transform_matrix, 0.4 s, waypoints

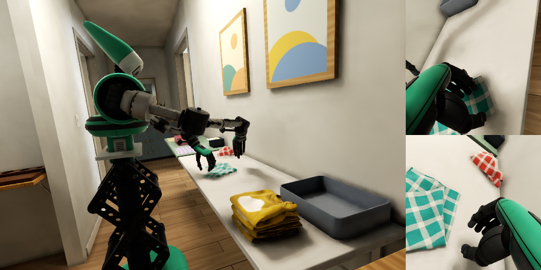R 583 -36 93, 1 -1 -100, 26 97 -1, 31, tips 15 24 124, 21 70 126, 4 69 125, -12 69 122, -28 71 109. L 383 -32 49, 2 -1 -100, -65 76 -2, 39, tips 15 -19 124, 21 -73 125, 4 -74 125, -13 -74 121, -28 -76 109. Base. Camera 91 -1040 408, 28 95 -16, 95 -30 -9
right matrix: -0.965 0.260 0.009 0.583 0.260 0.965 -0.011 -0.036 -0.012 -0.009 -1.000 0.093; gripper: 0.031; thumb: 0.015 0.024 0.124; index: 0.021 0.070 0.126; middle: 0.004 0.069 0.125; ring: -0.012 0.069 0.122; little: -0.028 0.071 0.109
left matrix: -0.756 -0.655 0.016 0.383 -0.655 0.756 -0.011 -0.032 -0.004 -0.019 -1.000 0.049; gripper: 0.039; thumb: 0.015 -0.019 0.124; index: 0.021 -0.073 0.125; middle: 0.004 -0.074 0.125; ring: -0.013 -0.074 0.121; little: -0.028 -0.076 0.109
base: 0.000 0.000 0.000

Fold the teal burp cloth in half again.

right little: -0.027 0.072 0.109
left matrix: -0.755 -0.656 0.006 0.382 -0.656 0.755 -0.011 -0.031 0.003 -0.013 -1.000 0.015; thumb: 0.015 -0.020 0.124; ring: -0.013 -0.075 0.122; little: -0.027 -0.076 0.109
